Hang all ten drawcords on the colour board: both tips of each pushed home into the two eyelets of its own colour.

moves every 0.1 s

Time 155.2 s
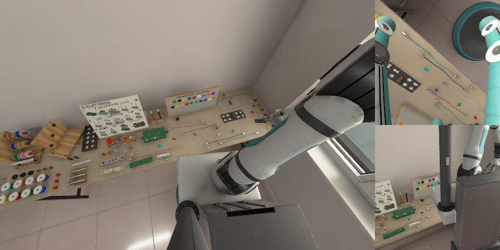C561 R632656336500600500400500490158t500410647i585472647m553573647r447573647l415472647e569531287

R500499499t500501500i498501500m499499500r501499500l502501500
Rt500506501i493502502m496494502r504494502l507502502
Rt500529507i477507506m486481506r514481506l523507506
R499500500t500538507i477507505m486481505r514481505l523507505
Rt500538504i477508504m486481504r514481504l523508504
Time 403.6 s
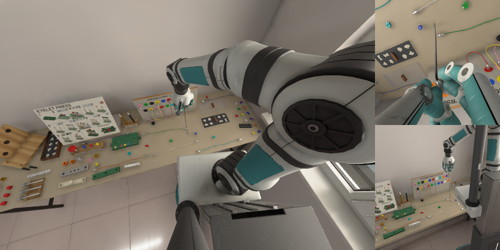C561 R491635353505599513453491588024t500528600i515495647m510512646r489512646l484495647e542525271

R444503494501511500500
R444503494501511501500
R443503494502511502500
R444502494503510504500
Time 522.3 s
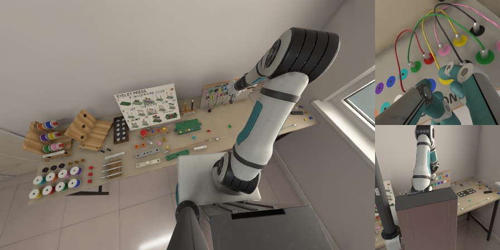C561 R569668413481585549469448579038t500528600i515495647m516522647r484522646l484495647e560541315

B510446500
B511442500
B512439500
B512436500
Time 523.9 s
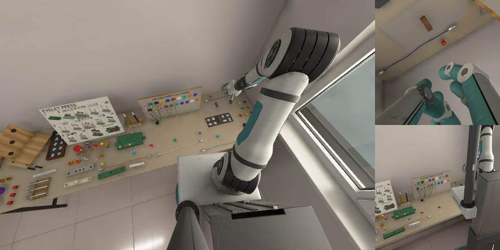C561 R569668412481585549469448579038t500528600i515495647m516522647r484522646l484495647e559541315

B510449500
B509453500
B508458500
B506463500
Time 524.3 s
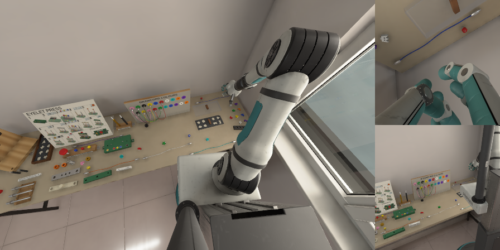C561 R569668412481585549469448579038t500528600i515495647m516522647r484522646l484495647e559541315

B505469500
B505475500
B504482500
B502488501
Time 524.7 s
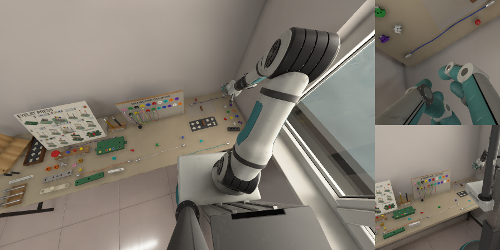C561 R568668412481585549469448579038t500528600i515495647m516522647r484522646l484495647e559541315

hold
hold
hold
hold
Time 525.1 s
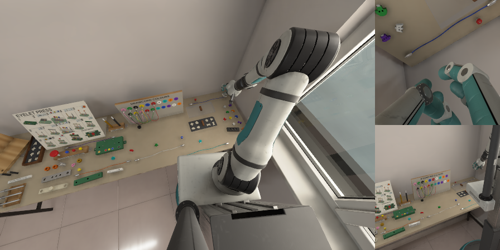C561 R569668412481585549469448579038t500528600i515495647m516522647r484522646l484495647e560541315

hold
hold
hold
hold
R500500499
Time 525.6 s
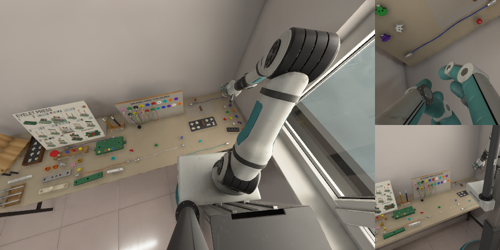C561 R569668412481585549469448579038t500528600i515495647m516522647r484522646l484495647e560541315

R500505499e500506500
R500513499e500514500
R500520499e500520501
R500524499e501523503
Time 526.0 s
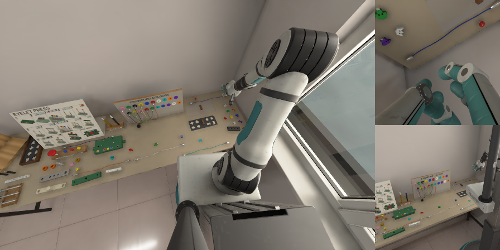C561 R569669413481585549469448579038t500528600i515495647m516522647r484522646l484495647e560541316

R501523499e501522502
R501521499e501521501
R500519499e500520500
R500519499e500520500
